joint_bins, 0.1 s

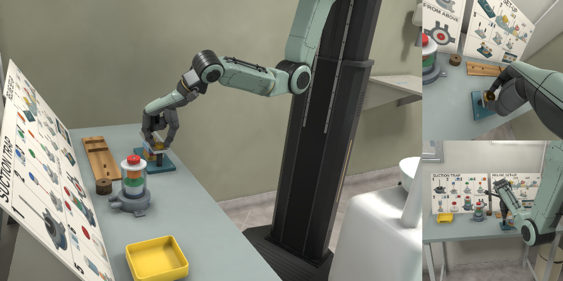R joints 13 6 99 -27 -80 48, 566 -194 911, 1 0 -100, 47 -88 1, 9, tips 14 37 148, 22 76 149, 8 54 76, -14 52 67. Torso joints 771. Base. Camera 1211 528 1325, -71 -59 -38, -65 75 7

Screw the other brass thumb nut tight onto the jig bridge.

125 133 121 121 118 145 0 129 128 128 128 128 128 128 128 128 128 128 128 128 128 128 128
